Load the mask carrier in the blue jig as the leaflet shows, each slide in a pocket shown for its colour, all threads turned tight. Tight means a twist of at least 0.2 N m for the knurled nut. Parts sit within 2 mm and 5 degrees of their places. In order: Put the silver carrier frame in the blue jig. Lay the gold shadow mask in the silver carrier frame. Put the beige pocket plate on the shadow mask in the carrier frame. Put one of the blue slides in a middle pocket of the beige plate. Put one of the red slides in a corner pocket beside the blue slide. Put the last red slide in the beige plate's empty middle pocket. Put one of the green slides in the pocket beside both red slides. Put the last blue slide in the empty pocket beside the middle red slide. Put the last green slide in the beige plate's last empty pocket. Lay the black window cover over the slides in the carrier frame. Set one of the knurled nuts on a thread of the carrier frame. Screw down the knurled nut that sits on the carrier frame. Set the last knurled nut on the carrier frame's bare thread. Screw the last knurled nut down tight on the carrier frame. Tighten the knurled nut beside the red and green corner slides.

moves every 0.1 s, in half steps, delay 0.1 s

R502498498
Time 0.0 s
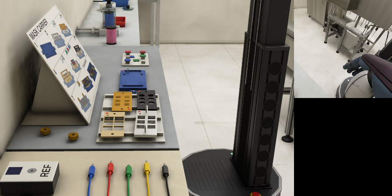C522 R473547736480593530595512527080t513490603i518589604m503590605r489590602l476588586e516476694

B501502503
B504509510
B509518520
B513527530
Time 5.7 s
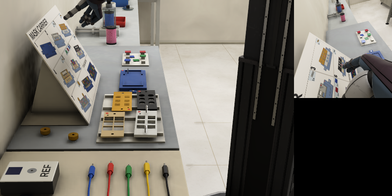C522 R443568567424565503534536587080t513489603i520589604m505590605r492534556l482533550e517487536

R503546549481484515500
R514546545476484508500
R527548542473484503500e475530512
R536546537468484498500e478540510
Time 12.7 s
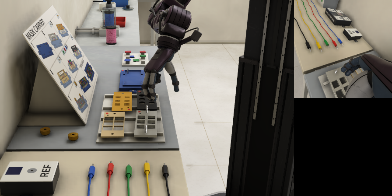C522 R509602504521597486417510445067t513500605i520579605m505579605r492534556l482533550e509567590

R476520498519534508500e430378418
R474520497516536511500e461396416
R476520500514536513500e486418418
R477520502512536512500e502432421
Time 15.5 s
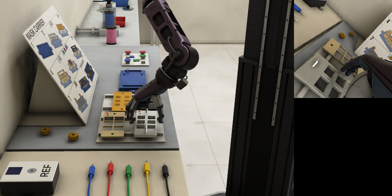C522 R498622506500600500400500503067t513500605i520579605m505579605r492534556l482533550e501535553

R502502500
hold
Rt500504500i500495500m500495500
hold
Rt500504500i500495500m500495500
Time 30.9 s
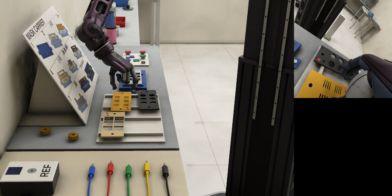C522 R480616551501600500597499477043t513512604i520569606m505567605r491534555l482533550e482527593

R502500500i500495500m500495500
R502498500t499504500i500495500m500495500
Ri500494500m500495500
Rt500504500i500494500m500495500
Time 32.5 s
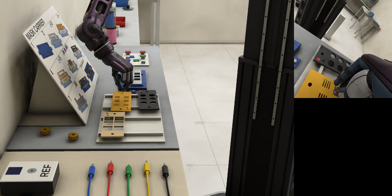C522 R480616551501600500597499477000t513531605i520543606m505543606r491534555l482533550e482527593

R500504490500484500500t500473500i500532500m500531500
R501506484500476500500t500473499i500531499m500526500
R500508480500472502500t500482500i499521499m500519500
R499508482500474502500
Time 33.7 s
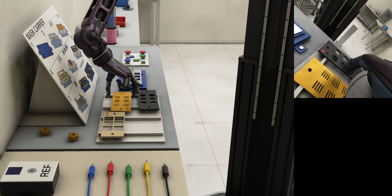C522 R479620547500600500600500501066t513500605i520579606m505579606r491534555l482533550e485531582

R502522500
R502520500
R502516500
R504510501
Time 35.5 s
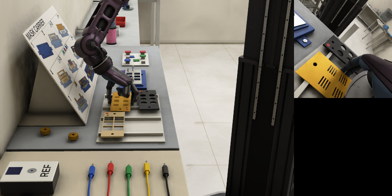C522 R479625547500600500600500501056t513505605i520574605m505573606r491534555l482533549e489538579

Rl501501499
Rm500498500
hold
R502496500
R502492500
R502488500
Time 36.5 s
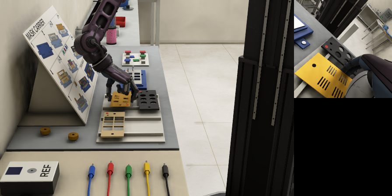C522 R479623546500600500600500501056t513505605i520574605m505572606r491534553l482533548e487535580

R502480500
hold
hold
hold
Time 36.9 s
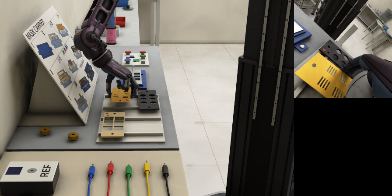C522 R479620547500600500600500501056t513505605i520574605m505572606r491534553l482533548e486532582

R505486507500510500500
R506474513500522498500
R506476523500536498500
R507486530500546498500
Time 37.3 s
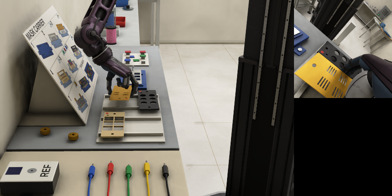C522 R479618548500600500600500494056t513505605i520574605m505572606r491534553l482533548e484530586

R506492532500552498500
R506496532500552498500
R506498532500552498500
R508498532500552498500
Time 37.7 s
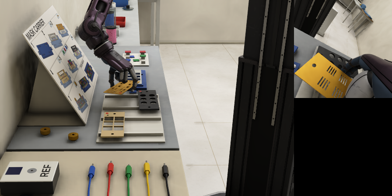C522 R480616554501600500592499461056t513505605i520574605m505572606r491534553l482533548e482526600

R508498532500552498500
R506498532500552498500
R506498534500554498500e508484558
R506498532500552498500e512484559
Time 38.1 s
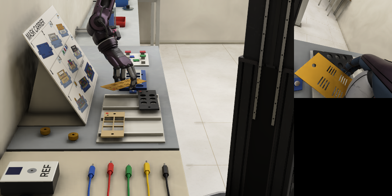C522 R481616561503600500571498430056t513505605i520574605m505572606r491534553l482533548e483524613

R506498532500552498500e514488557
R508498532500552498500
R508498532500552498500
R508498532500552498500
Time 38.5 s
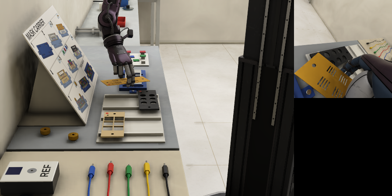C522 R481616566504600499544497410056t513505605i520574605m505572606r491534553l482533548e485521625

R506498532500552498500
R506498532500552498500
R506498532500552498500
R507500530500554498500
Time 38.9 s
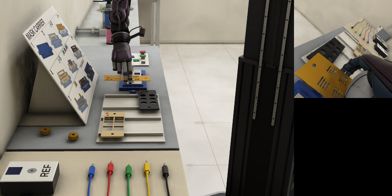C522 R483616574505600497504497400056t513505605i520574605m505572606r491534553l482533548e490519635

R507500530500552498500
R506498532503552496500
R506496532502552498500
R507496530500552498500
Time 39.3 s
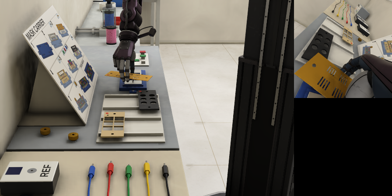C522 R484616581506600496467498406056t513505605i520574605m505572606r491534553l482533548e495520644

R507498530498552498500
R505500529500552498500
R507500530500554498500
R507500530502552498500
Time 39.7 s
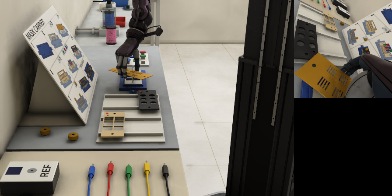C522 R485616586506600494438499421056t513505605i520574605m505572606r491534553l482533548e498519647

R506500532502552498500
R506500532502552498500
R506498532500552498500
R507498530500552498500
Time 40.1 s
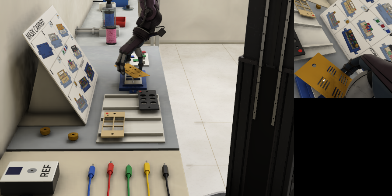C522 R486616594504600493411501453056t513505605i520574605m505572606r491534553l482533548e498519648

R507500530500550498500
R506502525502546498500
R505506519502534498500
R504508511500522498500
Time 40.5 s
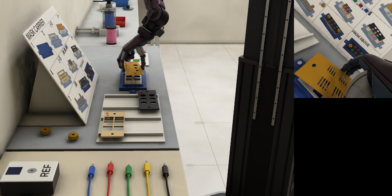C522 R487616600503600492401502487056t513505605i520574605m505572606r491534553l482533548e499520648

R501506504500510500500
hold
hold
hold
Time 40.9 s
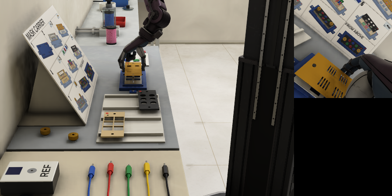C522 R487617602503600492400503497056t513505605i520574605m505572606r491534553l482533548e499521648

hold
hold
R501500496
hold
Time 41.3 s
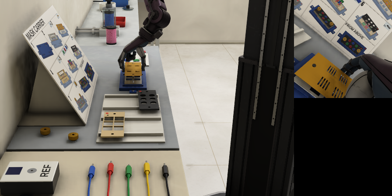C522 R487617602503600492400503497056t513505605i520574605m505572606r491534553l482533548e499521648

hold
R500498498
hold
hold
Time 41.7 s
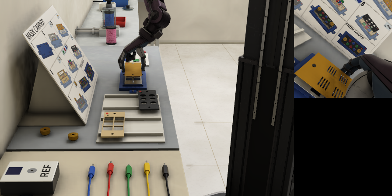C522 R487618602503600492400503497056t513505605i520574605m505572606r491534553l482533548e499522648

R500500498
R500502498
R500504498502502500500
R502504498
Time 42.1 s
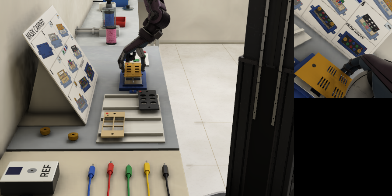C522 R487618601503600492400503497056t513505605i520574605m505572606r491534553l482533548e499522647

R500506498
R502508498
R502508498
R502506498500500502500
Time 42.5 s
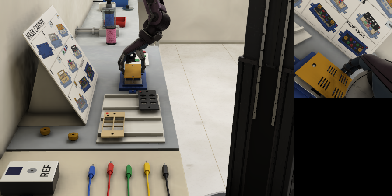C522 R487620601503600493400503498056t513505605i520574605m505572606r491534553l482533548e498523647

hold
hold
hold
R500508498
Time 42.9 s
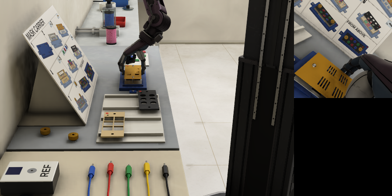C522 R487620601502600492400502498056t513505605i520574605m505572606r491534553l482533548e498524647

R500514498
R502518498
R502518498t499502500
Rt500501500m500499500
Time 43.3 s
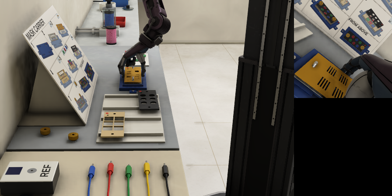C522 R487623601502600492400502498056t513505605i520574605m505573606r491534553l482533548e498526646

Rt500499500i500501500m500501500
Rt500497500i500504500m500503500
Rt500495500i500506500m500505500
Rt500495500i500504500m500507500r500500501l500500501
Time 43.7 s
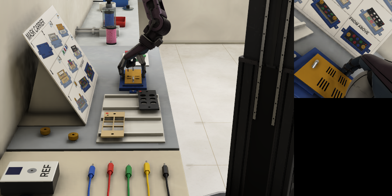C522 R487624601501600492400501498060t513502604i520576606m506574605r491534553l482533548e499527646

R500502498t500497500m500508500r500500502
hold
R500502498m499506501l500500501
Rr500500501
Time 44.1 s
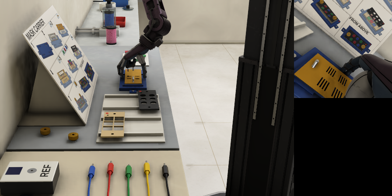C522 R487624601501600492400501498069t513498604i520579606m505580605r491534555l482533549e499527646

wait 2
R500480500t500501500m500502500l500499501
R499458494t500504500i500499500m500499500r500500499l500499500
R495448471m500497500r500500498l500500499
R495454440m500497500
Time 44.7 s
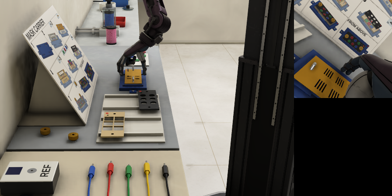C522 R487621602502600492400501498069t513499604i520579606m505583605r491534555l482533550e498524647

R491472403502500500500t500498500i500501500r500500501l501500501e481530462
R486490374504500501500l501500501e471558434
R481500356504498501500
R482502354504498501500
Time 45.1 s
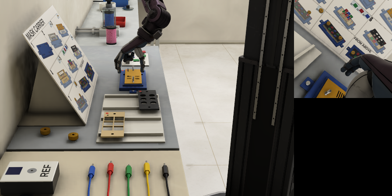C522 R485614584501600493400501498066t513500605i520579606m505579605r492534555l482533550e495529640

R485502359504500501500
R488504364e471532371
R488506364502500500500e466502353
R481504358504500503500e477494349
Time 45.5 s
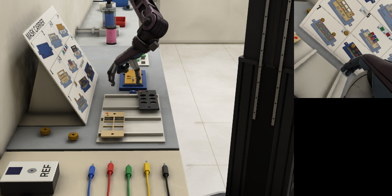C522 R482615556502600496400502498067t513499605i520579606m505579605r492534555l482533550e490542618

R483506357e495496351
R485506357504500501500e505482348
R486502365e518478355
R487500380502500502500e532490380
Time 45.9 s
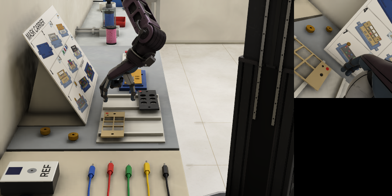C522 R478617527501600499400501498067t513499605i520579606m505579605r492534555l482533550e488539586

R492500409e534502413
R495502438
R498502467
hold
